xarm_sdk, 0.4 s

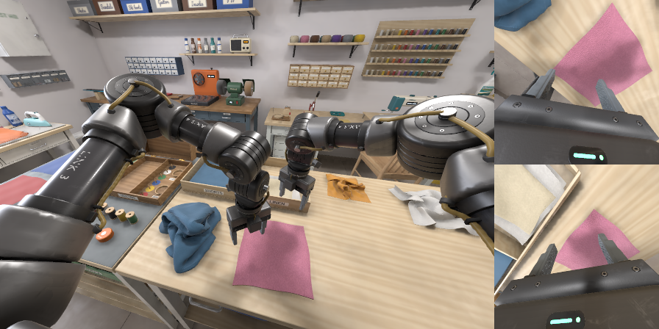R 591 -43 997, 0 0 -100, -57 -82 0, 78. L 416 82 997, 0 0 -100, 59 -81 0, 78. Base. Camera 136 20 1451, 80 19 -57, 23 -97 0
right.set_servo_cartesian([590.8, -42.6, 996.6, 179.7, 0.0, -34.7])
right.set_gripper_position(605)
left.set_servo_cartesian([415.9, 81.9, 996.7, -179.9, -0.3, 36.2])
left.set_gripper_position(603)
base.move(0.0, 0.0, 0.0)

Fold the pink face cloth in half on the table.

right.set_servo_cartesian([579.5, -22.0, 973.8, 179.6, 0.0, -18.8])
left.set_servo_cartesian([394.8, 45.8, 973.9, -179.7, 0.1, 23.2])
left.set_gripper_position(638)
base.move(-0.1, 0.0, 0.0)
